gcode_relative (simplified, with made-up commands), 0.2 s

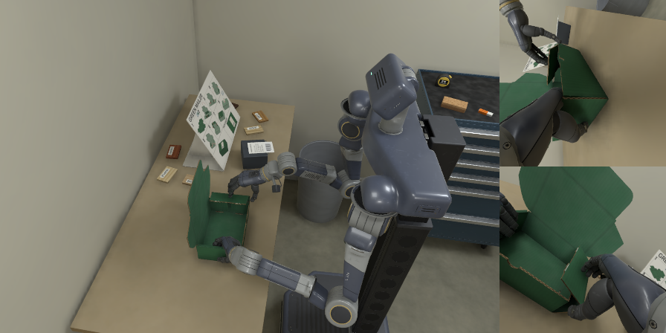R 465 -115 92, 26 1 -97, 97 5 26, 71, tips 15 3 124, 21 91 125, 4 87 125, -12 92 122, -28 93 108. L 511 126 23, 60 -4 -80, 0 100 -5, 5, tips 11 -39 123, 21 -57 124, 4 -59 124, -12 -60 121, -28 -61 109. Base. Camera 350 957 1241, 6 -73 -68, -99 -10 2

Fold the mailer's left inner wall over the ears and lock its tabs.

T1 G91 G1 X0.1 Y-26.1 Z20.2 A-0.1 B0.0 C1.0 S51.4
T1 M100 (thumb) 0.1 6.2 0.2
T1 M100 (index) -0.1 -7.1 0.1
T1 M100 (middle) 0.0 -6.5 0.1
T1 M100 (ring) 0.0 -6.0 0.0
T1 M100 (little) -0.9 -6.6 -0.6
T2 G91 G1 X2.9 Y-0.3 Z0.7 A0.0 B0.0 C0.0 S0.6
